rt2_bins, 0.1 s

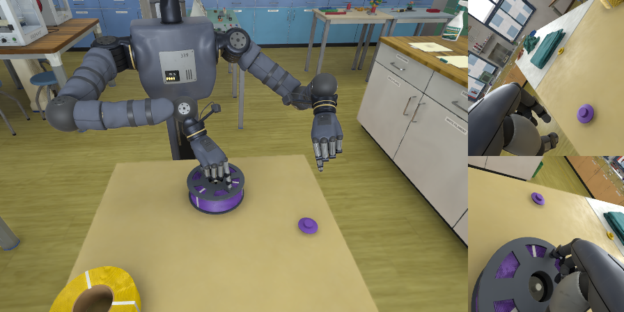R 505 51 70, 1 0 -100, 86 51 1, 74, tips 12 -15 122, 15 106 124, 6 43 74, -10 40 66, -21 39 59. L 617 320 154, 34 6 -94, -82 51 -26, 7, tips 15 -31 124, 15 -63 126, 7 -44 74, -10 -40 66, -22 -39 59. Base. Camera 1108 -57 621, -76 21 -61, 26 97 1

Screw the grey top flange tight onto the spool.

0 128 128 128 128 128 104 98 128 128 128 128 128 128 128 128 128 128 128 128 128 128 128 128 128 128 128 128 128 235 128 128 128 128 128 128 128 128 128 128 128 128 128 128 128 128 128 128
